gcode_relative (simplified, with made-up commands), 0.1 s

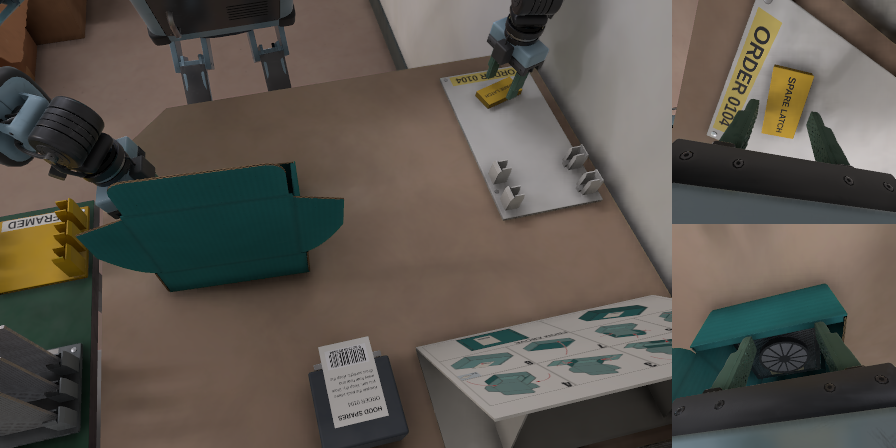R 526 -155 95, 2 27 -96, -100 7 0, 70. L 341 547 45, -1 0 -100, 96 28 -1, 57. Base. Camera 1015 36 799, -48 11 -87, 23 97 0

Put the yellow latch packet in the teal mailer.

T1 G91 G1 X0.0 Y0.0 Z0.0 A0.0 B0.0 C0.0 S70.1
T2 G91 G1 X-0.2 Y0.1 Z-8.1 A0.0 B0.0 C0.0 S57.1
